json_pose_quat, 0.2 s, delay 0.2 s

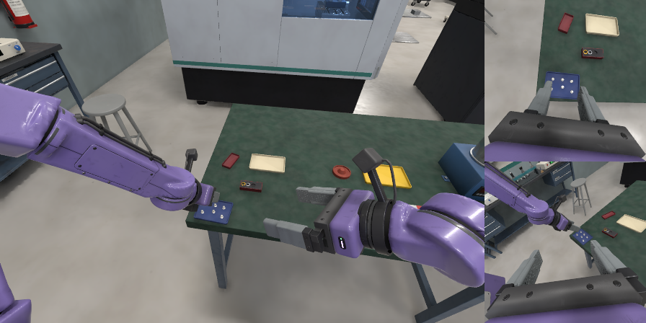R 375 1 318, 32 81 -50, 89 -44 -14, 94. L 507 228 128, 59 -3 -81, -4 -100 0, 50. Camera 130 21 649, 71 19 -68, 26 -97 0
{"right": {"position": [0.375, 0.001, 0.318], "rotation": [0.316, -0.753, -0.426, -0.390], "gripper": 0.094}, "left": {"position": [0.507, 0.228, 0.128], "rotation": [0.008, 0.951, -0.018, 0.308], "gripper": 0.050}}

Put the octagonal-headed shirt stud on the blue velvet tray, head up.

{"done": true}
